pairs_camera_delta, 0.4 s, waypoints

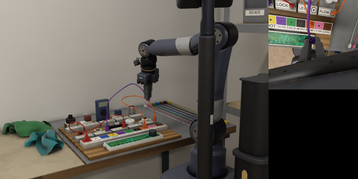R 62 27 1448, 0 91 42, 58 -34 74, 13. Base. Camera 547, -3 -98 -22

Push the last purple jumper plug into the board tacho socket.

position x=-88 y=+30 z=-23 rotation rx=+10.1 ry=+3.5 rz=+19.3 grip=-13 | base forward=+0 left=+0 turn_left=+0.0
